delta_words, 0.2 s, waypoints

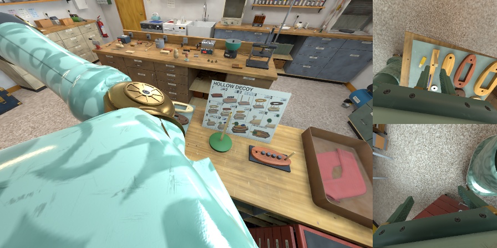R 106 749 -403, -25 89 -38, -25 31 92, 110. L -425 469 510, -1 100 0, 28 0 96, 26. Base. Head 69 48. Camera 1484, 0 75 66, 100 0 0

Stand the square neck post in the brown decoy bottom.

R right 1 tipaway 0 L right 1 up 1 tipaway 0 B493506499
